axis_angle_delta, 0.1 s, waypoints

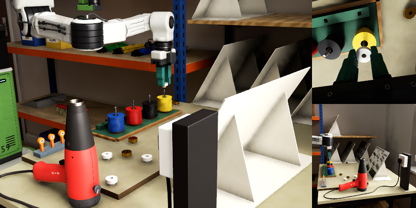R 723 262 145, 0 0 -100, 1 100 0, 27. Base. Camera 1597 -908 484, -59 76 -28, 79 61 -3

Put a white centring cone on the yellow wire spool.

position: 0.0 0.0 -1.4; rotation: 0.19 -0.81 -0.56 0.6; gripper: 0.1
base: 0.0 0.0 0.0
